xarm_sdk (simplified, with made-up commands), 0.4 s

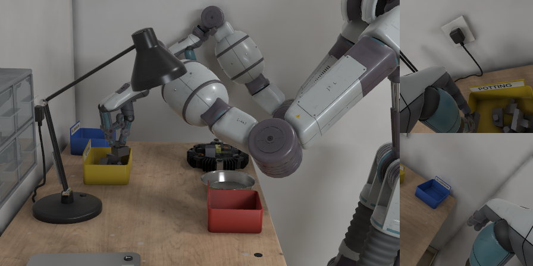R 645 -321 207, 0 0 -100, 99 10 0, 119, tips 21 -14 152, 30 130 154, 6 130 155. L 754 163 123, 0 -1 -100, -80 -61 1, 0, tips 21 -43 154, 24 -72 156, 9 -55 79. Base. Camera 396 1662 567, 8 -96 -27, -100 -9 3
right.set_servo_cartesian([644.7, -320.7, 207.2, 180.0, 0.2, 95.9])
right.set_gripper_position(850)
right.move_thumb(21.3, -13.6, 151.9)
right.move_index(30.0, 129.6, 153.6)
right.move_middle(5.7, 130.2, 154.5)
left.set_servo_cartesian([753.5, 162.6, 122.9, 179.6, -0.1, -52.7])
left.set_gripper_position(1)
left.move_thumb(20.9, -43.2, 153.6)
left.move_index(24.0, -72.0, 155.6)
left.move_middle(9.0, -55.4, 78.9)
base.move(0.0, 0.0, 0.0)

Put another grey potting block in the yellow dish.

right.set_servo_cartesian([644.5, -320.6, 207.4, 180.0, 0.2, 95.9])
left.set_servo_cartesian([761.7, 167.1, 120.9, 180.0, -0.1, -52.1])
left.set_gripper_position(0)
left.move_thumb(24.2, -57.1, 149.6)
left.move_index(26.0, -58.1, 151.0)
left.move_middle(9.0, -55.5, 78.9)
base.move(-0.1, -0.1, 0.0)
